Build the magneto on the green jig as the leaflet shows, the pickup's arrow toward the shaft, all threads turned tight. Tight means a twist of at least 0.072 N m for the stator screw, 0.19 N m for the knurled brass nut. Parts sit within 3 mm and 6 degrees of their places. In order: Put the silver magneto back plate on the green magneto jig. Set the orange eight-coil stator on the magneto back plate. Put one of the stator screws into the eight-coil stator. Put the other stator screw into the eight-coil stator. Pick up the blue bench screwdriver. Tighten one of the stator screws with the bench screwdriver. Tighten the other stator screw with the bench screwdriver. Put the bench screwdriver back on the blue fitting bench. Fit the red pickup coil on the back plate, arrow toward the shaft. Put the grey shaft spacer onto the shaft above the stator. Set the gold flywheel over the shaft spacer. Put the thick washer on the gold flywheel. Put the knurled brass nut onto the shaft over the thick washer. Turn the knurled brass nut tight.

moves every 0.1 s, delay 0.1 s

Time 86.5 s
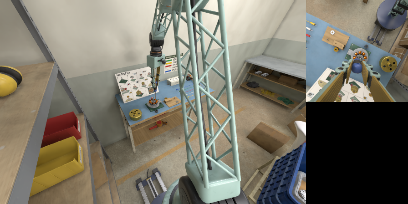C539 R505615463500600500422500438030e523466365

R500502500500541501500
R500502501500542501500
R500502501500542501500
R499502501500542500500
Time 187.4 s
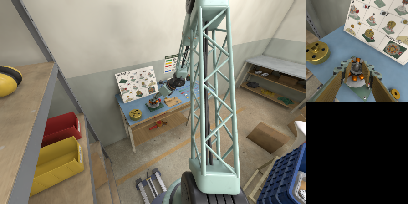C539 R502654460446578532551500586038e545481383

hold
R499495500
R500490500
R500480500
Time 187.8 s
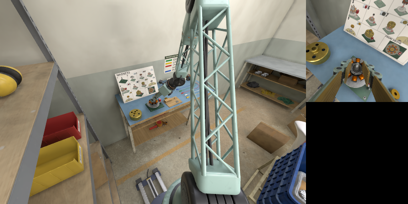C539 R502652460447578532551500586038e545479382

R500472499
R496466496
R492467493
R485478487
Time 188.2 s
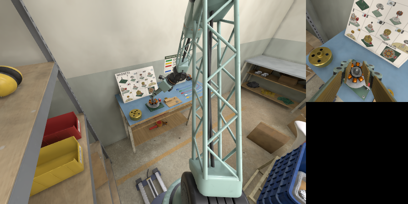C539 R500639458447579532551500586038e543471372

R478490480500500500516
R470505473
R465515467500500501500
R463521465
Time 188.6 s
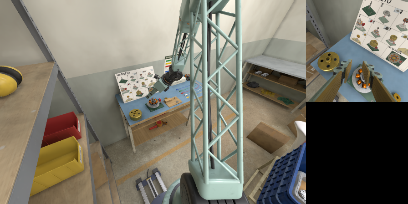C539 R487641446447578533552499585053e536467368

R463521464500499501500
R462521464
R463522465500499501500
R467520469
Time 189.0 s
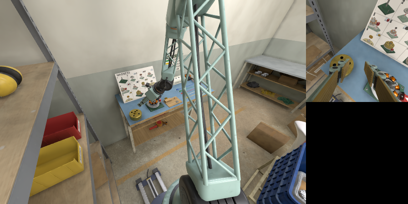C539 R473648433447578533552499586054e524470370

R473516474
R481511481499499501500
R487507488
R494504494
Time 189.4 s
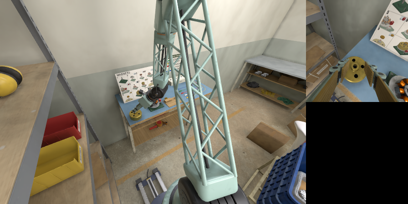C539 R464654424446578533552499586054e515473372

R498501498499499501500
hold
hold
R499504502
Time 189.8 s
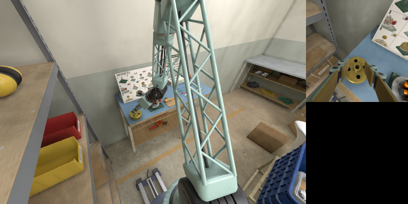C539 R464654424446577532551500586054e516473372

R498509503
R497513504
R496514504
R497512504
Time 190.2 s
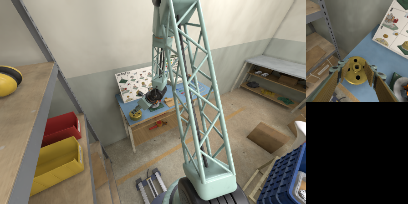C539 R462659426445578532551500586054e514477377

R497509503
hold
hold
hold
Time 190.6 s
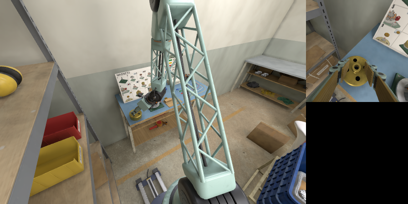C539 R462661426445577532551500586054e513479379

R501500500500501500460
R500501500500501500460
R500500500500500500460
hold
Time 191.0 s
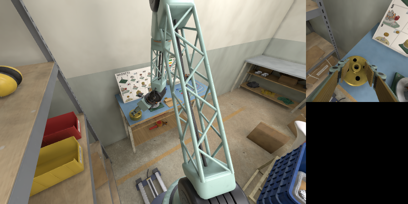C539 R462661426446577532551500586054e513479379

hold
hold
R500501500500500500460
R500500500500500500461
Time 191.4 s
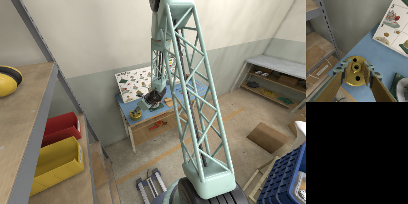C539 R462661426445577532551500586031e513479379

R500500500
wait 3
R500495500
R501488500
R503473502
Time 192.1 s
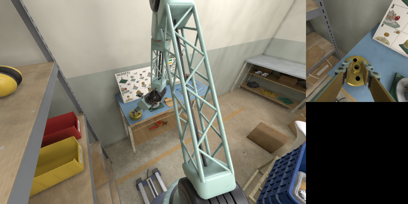C539 R462659426446578532551500586031e513478377

R506460505
R510449508
R513445511
R516446512
